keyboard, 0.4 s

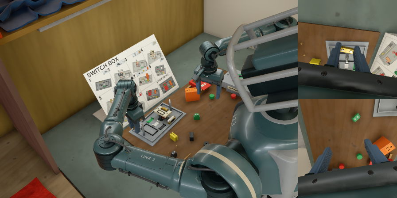R 157 814 964, 0 100 0, -86 0 50, 75. L -161 857 840, 0 100 0, -60 0 80, 29. Base. Camera 957, -8 64 76, 99 12 0

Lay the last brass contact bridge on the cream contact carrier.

L> d52 r19 w58 q5 x5
